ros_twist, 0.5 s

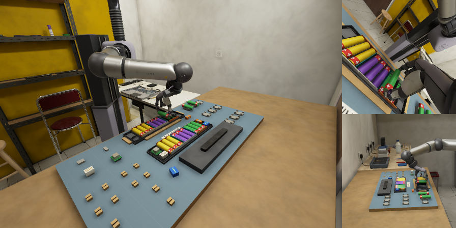R 338 -400 64, 0 0 -100, -77 63 0, 41, tips 13 3 105, 13 76 105, 5 37 53, -8 36 47. Base. Camera 420 -1004 350, -8 90 -44, 100 7 -4

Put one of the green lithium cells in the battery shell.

twist: {linear: {x: 0.003, y: 0.000, z: -0.010}, angular: {x: 0.00, y: 0.00, z: 0.00}}
gripper: {position: 0.026}
thumb: {thumb_x: 0.000, thumb_y: 0.000, thumb_z: 0.000}
index: {index_x: 0.000, index_y: 0.000, index_z: 0.000}
middle: {middle_x: 0.000, middle_y: 0.000, middle_z: 0.000}
ring: {ring_x: 0.000, ring_y: 0.000, ring_z: 0.000}
cmd_vel: {linear: {x: 0.000, y: 0.000}, angular: {z: 0.000}}
